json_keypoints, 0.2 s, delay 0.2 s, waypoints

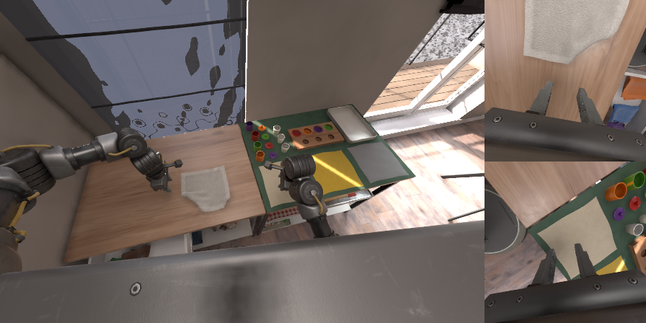R 427 -203 907, 24 3 -97, 95 -19 23, 33. L 475 282 872, 5 1 -100, -100 -7 -5, 43. Base. Head -6 57. Camera 119 -7 1566, 54 -5 -84, -10 -99 0
{"right": {"points": [397.6, -206.8, 1023.5, 401.4, -198.0, 901.0, 451.9, -207.8, 913.3]}, "left": {"points": [469.4, 280.8, 991.6, 444.0, 279.5, 870.3, 506.3, 284.0, 873.2]}, "base": [0.0, 0.0, 0.000], "head": [-0.100, 1.000]}

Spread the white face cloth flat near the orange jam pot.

{"right": {"points": [397.8, -206.9, 993.9, 401.5, -197.9, 871.4, 452.1, -207.4, 883.7]}, "left": {"points": [469.9, 281.0, 961.7, 444.7, 280.0, 840.3, 507.0, 283.9, 843.4]}, "base": [0.0, 0.0, -0.001], "head": [-0.092, 0.998]}
